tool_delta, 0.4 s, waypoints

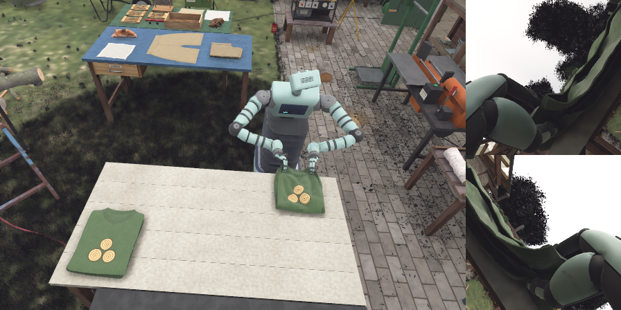R 367 1359 1158, -4 52 -85, 23 -82 -52, 5, tips 15 35 103, 18 52 106, 7 51 106. L 547 1360 1148, -5 53 -85, 28 82 49, 2, tips 14 -37 102, 17 -51 105, 6 -51 105. Base. Camera 1372, 3 73 68, 100 -4 0

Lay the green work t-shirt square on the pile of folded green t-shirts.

R497511494501500500495t503533479i498470485m497484492 L495488494500500500498t505469480i499526486m498513494 B500500500
